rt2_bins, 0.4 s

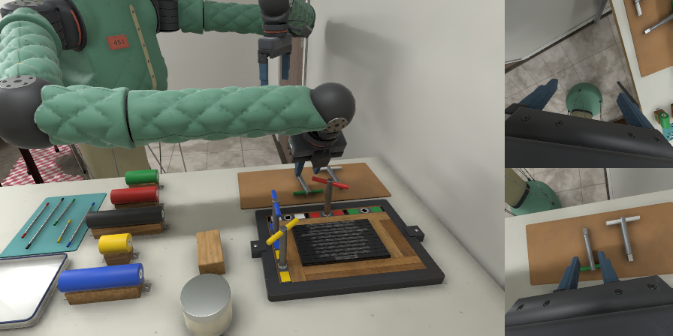R 874 -112 48, -31 33 -89, 72 69 0, 34. L 672 89 185, 0 0 -100, 0 -100 0, 110. Camera 1120 -696 432, -49 71 -52, 83 55 -4

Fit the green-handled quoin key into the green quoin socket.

0 122 133 112 128 128 128 176 128 128 128 128 128 128 0
